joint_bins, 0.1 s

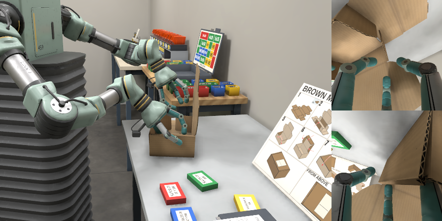R joints 48 26 -69 106 38 -94 8, 597 -88 71, 74 6 -67, -3 100 5, 46, tips 0 -36 147, 31 16 146, -17 14 144. L joints 59 34 -66 112 72 -107 14, 571 139 126, 54 -5 -84, -3 100 -8, 47, tips 0 32 147, 27 -16 147, -27 -16 146. Torso joints 364. Base. Camera 703 -1127 478, -14 95 -29, 99 15 2

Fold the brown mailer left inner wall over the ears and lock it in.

129 127 126 124 128 134 123 97 128 128 128 128 128 128 126 128 129 128 128 128 128 128 128 128 86 128 128 128 128 128 128 128 128 128 128 128 128 128
